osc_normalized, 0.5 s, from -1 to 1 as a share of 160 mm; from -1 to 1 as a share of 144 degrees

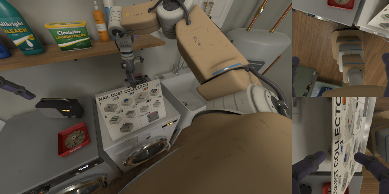R 466 -331 301, -6 2 -100, -95 30 6, 44, tips 0 -31 145, 0 29 146. L 398 95 486, 0 0 -100, 0 -100 0, 126, tips 0 75 146, 0 -74 147. Base. Head -45 44. Camera 75 -60 645, 51 -51 -70, -71 -71 0

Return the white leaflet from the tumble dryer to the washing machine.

[-0.334, 0.111, 0.047, -0.002, -0.009, 0.000, 0.04, 0.000, -0.045, 0.001, 0.000, 0.051, 0.001, -0.001, -0.002, 0.001, 0.000, 0.000, 0.000, -1.00, 0.000, 0.000, 0.000, 0.000, 0.000, 0.000, 0.000, 0.000, 0.000, 0.000, 0.000]
